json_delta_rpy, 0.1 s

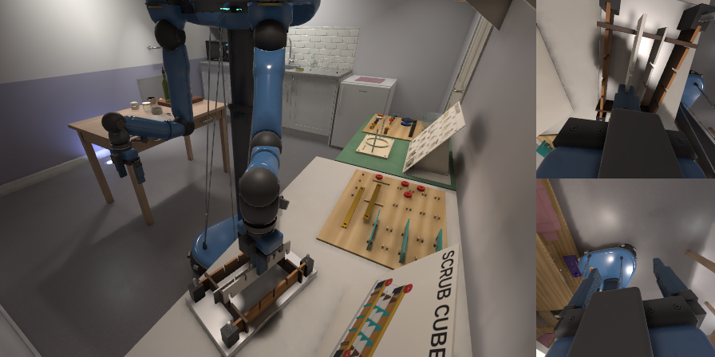R 395 -237 880, 0 0 -100, 0 -100 0, 94. L 579 436 921, 0 0 -100, -35 -94 0, 3. Base. Camera 916 615 1400, -77 -37 -53, -44 90 1

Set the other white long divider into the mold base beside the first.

{"left": {"position": {"x": 0.2, "y": 0.1, "z": -1.9}, "rotation": {"roll": 0.0, "pitch": 0.0, "yaw": -0.2}, "grip": 0.00}}
